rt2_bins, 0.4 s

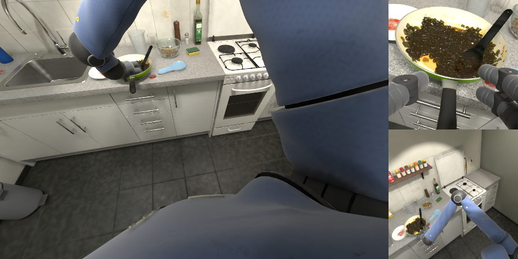R 856 149 122, 85 3 -53, 11 -98 13, 60, tips 0 -42 177, 15 41 178, -15 41 178. Base. Camera 125 -21 514, 56 -15 -82, -27 -96 0

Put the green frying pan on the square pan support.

0 136 127 93 128 128 128 154 128 128 128 128 128 128 128 128 128 128 128 128
